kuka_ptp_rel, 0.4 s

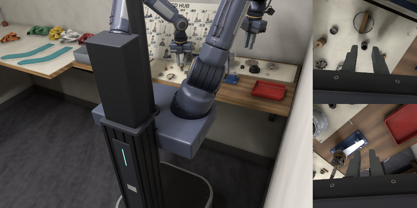R joints -14 22 -19 93 -11 71 32, 448 -257 1024, -9 6 -99, -51 -86 0, 15. L joints -14 40 10 109 -36 46 65, 417 70 889, 0 0 -100, 25 -97 0, 27. Torso joints 517. Base. Camera -661 -476 1501, 67 46 -58, 51 -86 -9

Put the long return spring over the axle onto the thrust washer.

R: PTP_REL {A1 5.78, A2 2.21, A3 -4.61, A4 -1.73, A5 1.27, A6 -6.05, A7 4.79}
